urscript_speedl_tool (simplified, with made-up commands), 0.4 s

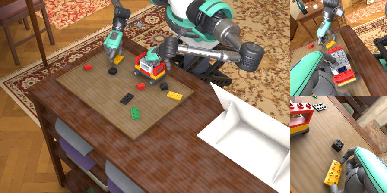R -151 1126 1411, -1 100 -1, -44 -1 -90, 34, tips 15 13 113, 16 81 114, 6 43 69, -10 41 61, -21 40 55. L 58 1025 1244, 20 95 22, 76 -1 -65, 49, tips 15 -4 124, 15 -91 125, 6 -43 75, -10 -40 66, -21 -39 60. Base. Camera 1969, -1 70 71, 100 1 0

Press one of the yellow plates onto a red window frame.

right: speedl(in_tool([0.112, 0.011, -0.144, -0.01, 0.00, 0.22]), a=5)
right: rq_move(202)
right: set_thumb([0.002, 0.009, -0.001])
right: set_index([0.001, -0.008, -0.004])
right: set_middle([0.000, 0.003, -0.008])
right: set_ring([-0.001, 0.003, -0.007])
right: set_little([-0.001, 0.003, -0.006])
left: speedl(in_tool([0.000, 0.000, 0.000, 0.00, 0.00, 0.00]), a=5)
left: rq_move(130)
left: set_thumb([0.000, 0.000, 0.000])
left: set_index([-0.002, 0.001, 0.001])
left: set_middle([0.000, 0.000, 0.000])
left: set_ring([0.000, 0.000, 0.000])
left: set_little([0.000, 0.000, 0.000])
set_base([0.000, 0.000, 0.000])
